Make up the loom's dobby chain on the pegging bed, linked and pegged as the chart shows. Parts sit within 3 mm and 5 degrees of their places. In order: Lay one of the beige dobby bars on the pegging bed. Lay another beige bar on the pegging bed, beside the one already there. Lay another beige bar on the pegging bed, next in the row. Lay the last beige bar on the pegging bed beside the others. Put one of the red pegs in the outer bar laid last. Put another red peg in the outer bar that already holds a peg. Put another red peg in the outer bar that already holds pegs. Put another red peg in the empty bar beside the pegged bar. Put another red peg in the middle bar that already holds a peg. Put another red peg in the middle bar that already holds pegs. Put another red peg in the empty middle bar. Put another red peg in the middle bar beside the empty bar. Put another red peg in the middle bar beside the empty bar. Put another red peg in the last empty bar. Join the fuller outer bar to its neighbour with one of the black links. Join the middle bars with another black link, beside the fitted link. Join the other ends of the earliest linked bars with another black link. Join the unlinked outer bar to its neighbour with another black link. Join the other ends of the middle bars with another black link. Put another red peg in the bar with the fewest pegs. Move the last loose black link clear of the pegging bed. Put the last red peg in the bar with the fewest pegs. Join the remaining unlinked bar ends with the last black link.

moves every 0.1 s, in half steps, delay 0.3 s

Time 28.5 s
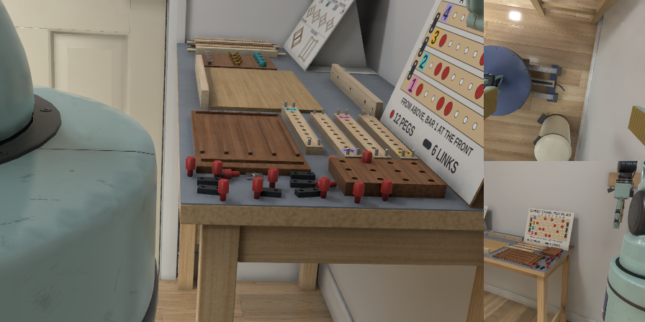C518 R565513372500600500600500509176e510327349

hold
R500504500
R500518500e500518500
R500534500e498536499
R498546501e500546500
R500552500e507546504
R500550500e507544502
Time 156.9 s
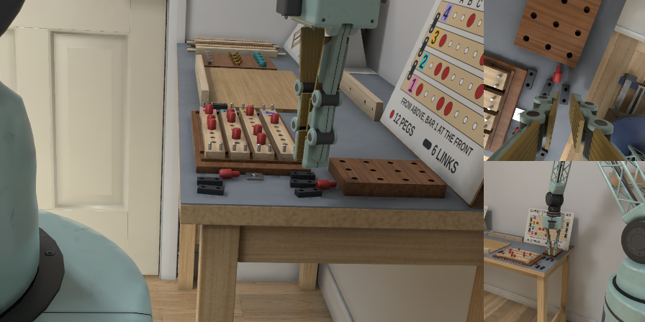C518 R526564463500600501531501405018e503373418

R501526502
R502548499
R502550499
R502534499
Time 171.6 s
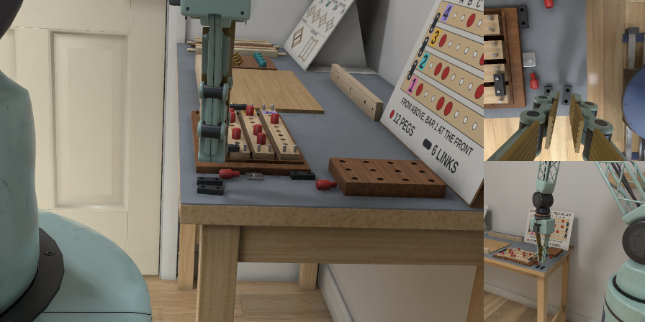C518 R494564461500600501490501400018e483369421

R500524500
R500548500
R500550500
R499534498
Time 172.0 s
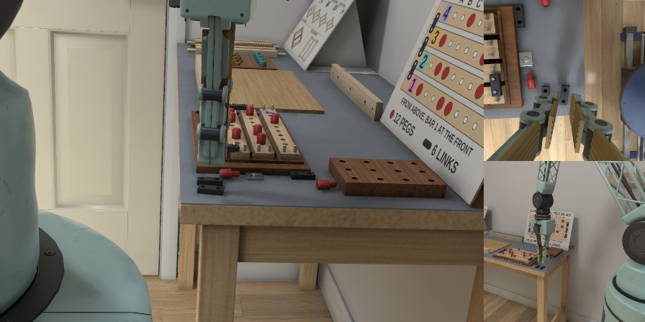C518 R494566461500600500490500400018e483371423

R499518498
R500510500
R500502500
hold
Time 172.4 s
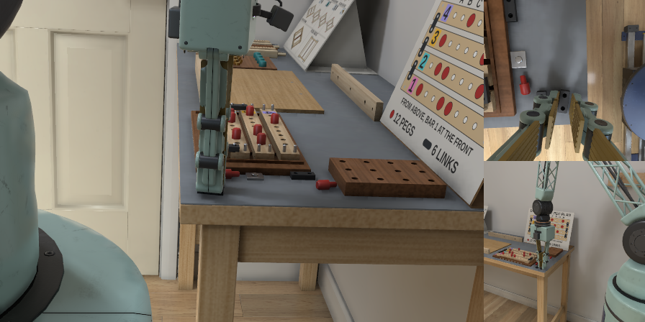C518 R494575461500600500490499400018e485377430

hold
hold
R500500500500500500482
hold
hold
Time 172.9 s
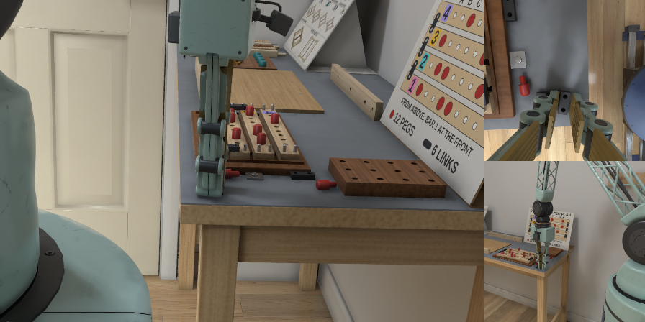C518 R494575461500600500490500400018e485377430

hold
hold
hold
R500472500
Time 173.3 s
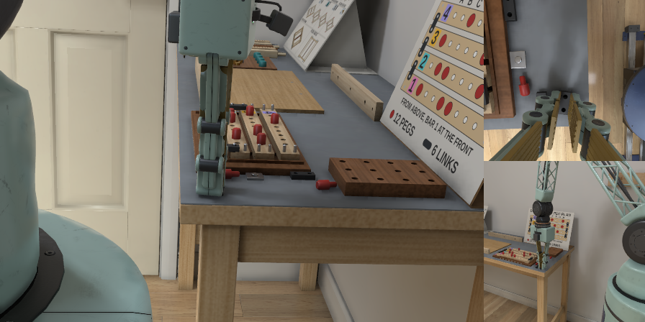C518 R494575461500600500490500400013e485377430

R501446504
R505442524
R511462553500498500500
R516476577498494501500
R518484593500492500500
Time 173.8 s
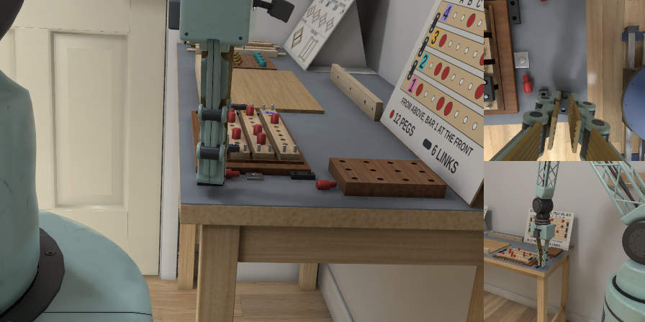C518 R495567461500600501490501400013e483371423

R518494601502494499500
R518500601502494499500
R520502600504494499500
R520502600504494499500
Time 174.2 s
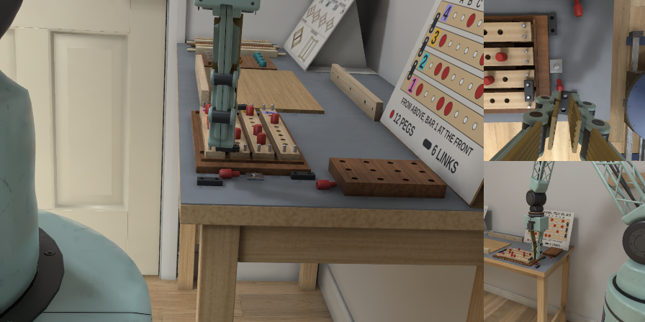C518 R498562479499600499495499400013e483374427

R520502600506492498500
R520502600506492498500
R520502598504494499500
R520502598504494499500
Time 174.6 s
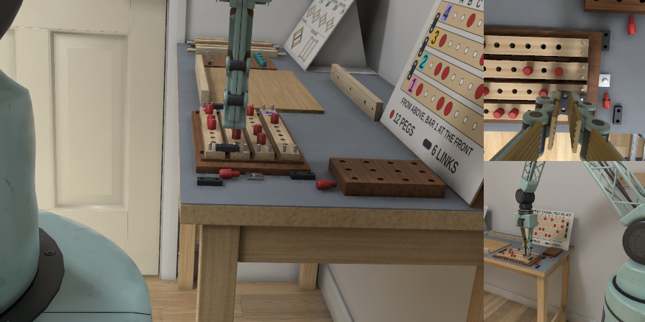C518 R502562501499600498499498400013e484383437

R520502600506494498500
R518502599506494500500
R518504599506492500500
R519506596506492498500
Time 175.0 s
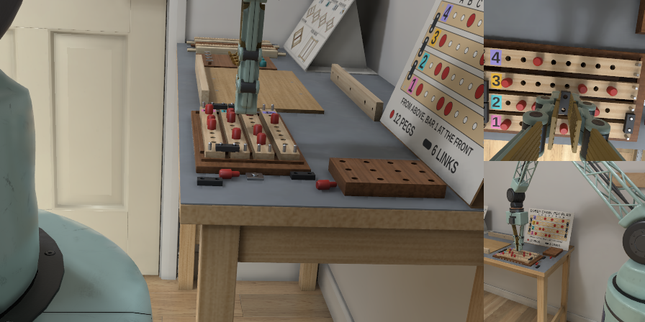C518 R507562522500600497505497400013e486394446

R515508583504494499500
R512508563504496499500
R506508536
hold
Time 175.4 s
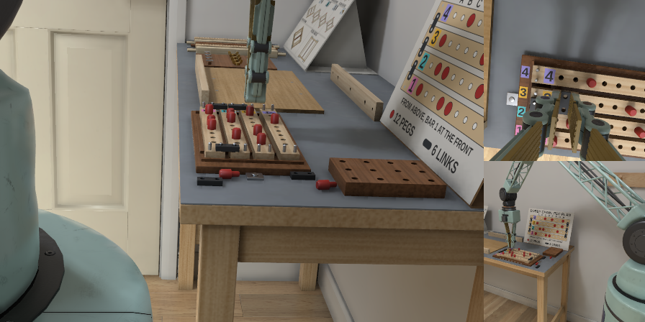C518 R511562543499600498510498401013e488407456

hold
R499500498
hold
R500508500
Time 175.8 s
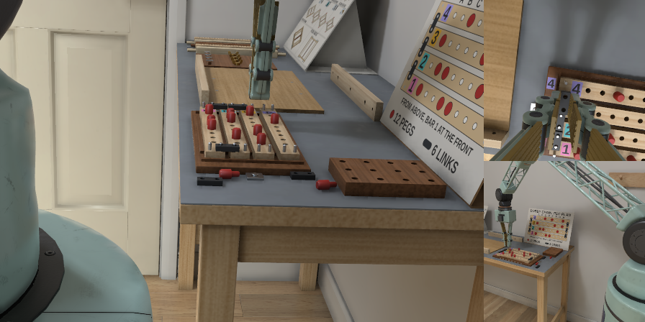C518 R512563550500600499511499401013e488409458

R499514502
R499516502
R500514500
R500514500502500499500
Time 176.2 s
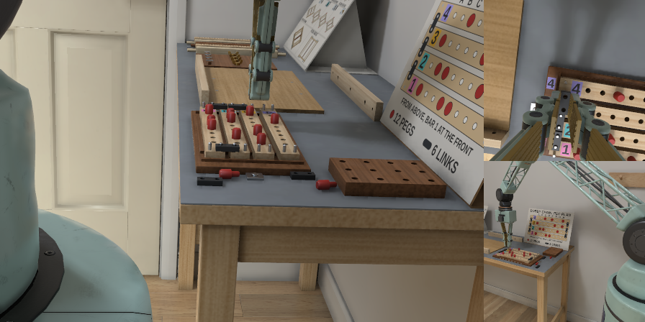C518 R512564550500600500511500401013e488410458

R500520500
R500514500
hold
hold
